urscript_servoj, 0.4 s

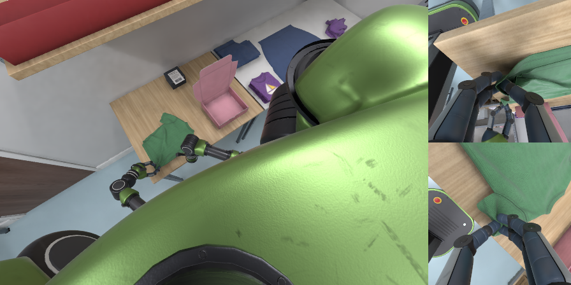R joints -37 -15 105 17 -91 64, 342 -41 833, 40 -10 -91, 79 -47 40, 0, tips 0 -7 146, 12 4 147, -12 4 147. L joints 25 -17 97 57 -69 131, 374 189 832, -5 -54 -84, 94 -30 14, 0, tips 0 5 146, 12 -4 147, -12 -2 147. Torso joints 732. Base. Camera 74 -29 1709, 26 -18 -95, -56 -83 0
servoj([-0.6424, -0.2596, 1.8295, 0.3022, -1.5905, 1.1198]) # right
rq_move(255) # right
set_thumb([0.000, -0.007, 0.146]) # right
set_index([0.012, 0.004, 0.147]) # right
set_middle([-0.012, 0.004, 0.147]) # right
servoj([0.4316, -0.2885, 1.6927, 1.0035, -1.2085, 2.2857]) # left
rq_move(255) # left
set_thumb([0.000, 0.005, 0.146]) # left
set_index([0.012, -0.004, 0.147]) # left
set_middle([-0.012, -0.002, 0.147]) # left
set_torso([0.732])
set_base([0.000, 0.000, 0.0000])

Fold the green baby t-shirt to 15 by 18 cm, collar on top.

servoj([-0.6588, -0.2697, 1.8362, 0.2947, -1.5780, 1.1423]) # right
set_thumb([0.000, 0.020, 0.130]) # right
set_index([0.012, -0.017, 0.135]) # right
set_middle([-0.012, -0.017, 0.136]) # right
servoj([0.4362, -0.2941, 1.6949, 1.0043, -1.2115, 2.2818]) # left
rq_move(254) # left
set_thumb([0.000, -0.017, 0.133]) # left
set_index([0.012, 0.014, 0.137]) # left
set_middle([-0.012, 0.016, 0.137]) # left
set_base([0.000, 0.000, 0.0001])
